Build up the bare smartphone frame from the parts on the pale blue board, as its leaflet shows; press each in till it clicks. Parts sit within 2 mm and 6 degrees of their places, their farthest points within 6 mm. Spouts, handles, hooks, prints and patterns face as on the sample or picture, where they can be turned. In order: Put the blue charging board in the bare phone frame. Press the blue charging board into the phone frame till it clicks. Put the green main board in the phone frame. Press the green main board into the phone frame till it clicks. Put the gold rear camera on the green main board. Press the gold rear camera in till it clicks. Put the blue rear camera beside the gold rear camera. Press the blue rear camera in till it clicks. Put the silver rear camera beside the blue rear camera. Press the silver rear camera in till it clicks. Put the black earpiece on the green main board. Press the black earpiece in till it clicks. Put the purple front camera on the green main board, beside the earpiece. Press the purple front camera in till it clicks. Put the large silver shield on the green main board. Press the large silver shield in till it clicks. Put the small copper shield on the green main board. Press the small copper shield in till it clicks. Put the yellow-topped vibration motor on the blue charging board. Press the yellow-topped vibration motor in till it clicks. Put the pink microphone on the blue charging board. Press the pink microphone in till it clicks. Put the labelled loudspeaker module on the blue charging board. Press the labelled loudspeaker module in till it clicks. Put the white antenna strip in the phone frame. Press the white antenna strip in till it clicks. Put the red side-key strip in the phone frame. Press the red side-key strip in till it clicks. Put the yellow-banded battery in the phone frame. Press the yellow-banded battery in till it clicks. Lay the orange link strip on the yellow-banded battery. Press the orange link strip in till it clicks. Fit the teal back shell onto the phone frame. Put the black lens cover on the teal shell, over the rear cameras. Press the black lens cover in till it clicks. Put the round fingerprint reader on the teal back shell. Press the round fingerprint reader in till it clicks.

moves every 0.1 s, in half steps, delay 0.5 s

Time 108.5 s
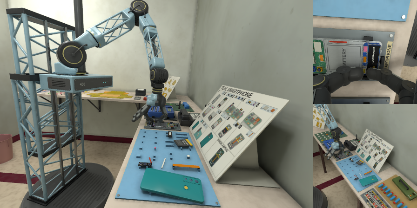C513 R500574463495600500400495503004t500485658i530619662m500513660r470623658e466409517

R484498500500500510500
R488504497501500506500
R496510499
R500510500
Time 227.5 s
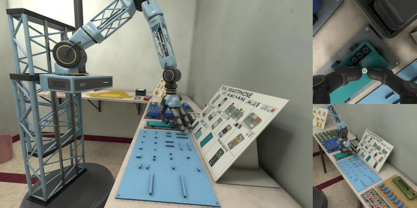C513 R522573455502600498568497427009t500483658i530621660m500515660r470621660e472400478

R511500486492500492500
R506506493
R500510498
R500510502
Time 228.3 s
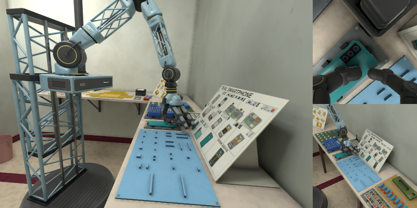C513 R525571451508599491567488427010t500482657i530624657m500515660r470625657e471400482

R502512498498500498500t500497505
Rt500496505
Rt500496506
R503506497t500490506m500504500
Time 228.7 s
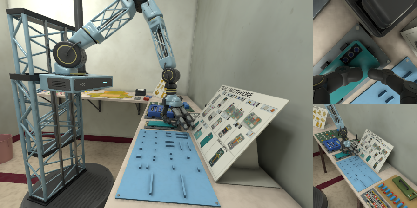C513 R525573452508599492568489427008t500484655i530624657m500515660r470625657e472401482

R502500498t500485507m500508500
R502488498t500479506m500511500
R500470502t500475506m500512500
R498450502t500475502m500511500
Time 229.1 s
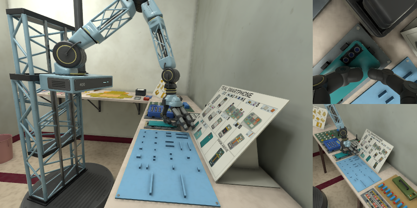C513 R525573452508599492568488427007t500485655i530624657m500515660r470625657e472401481

R498432500500500500500t500493499
R498420500t500503497e451456520
R496416501502500502500t500508497e447456519
R489422504503500505500
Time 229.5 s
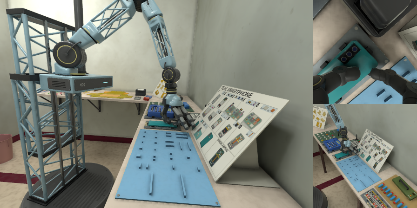C513 R525571451508599491568488427023t500475659i530624657m500522660r470625657e471400481

R481434502507500508500
R477454503508500510500
R474480505508500510500
R478496505508500508500
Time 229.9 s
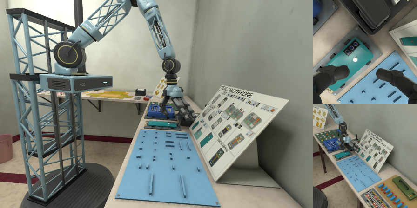C513 R525560451509599491568488427052t500457661i530624657m500532660r470625657e462392485

R485500503505500505500
R492500500
R498500502502500502500
hold
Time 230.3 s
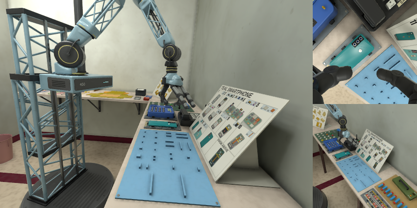C513 R521543452504600496568494427046t500464658i530624657m500533660r470625657e452383484

hold
hold
hold
hold
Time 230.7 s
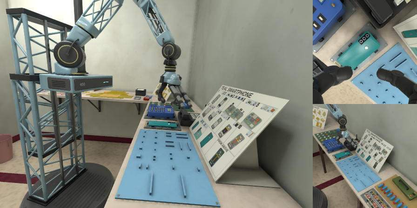C513 R518542453501600500568499427045t500464658i530624657m500533660r470625657e451382482

hold
hold
hold
hold
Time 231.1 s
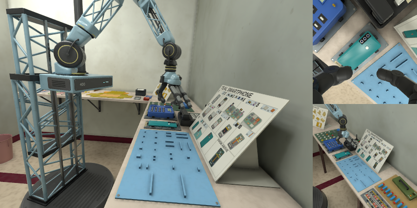C513 R518542453500600500568500427045t500464658i530624657m500533660r470625657e451383482

hold
hold
hold
hold
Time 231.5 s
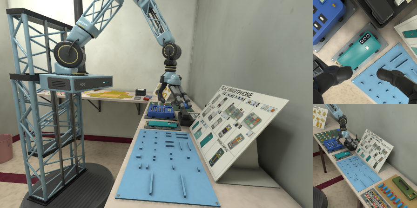C513 R518542453500600500568500427045t500464658i530624657m500533660r470625657e451383482

hold
hold
hold
hold
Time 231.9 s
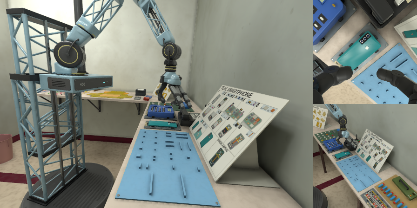C513 R518542453500600500568500427045t500464658i530624657m500533660r470625657e451383482

done
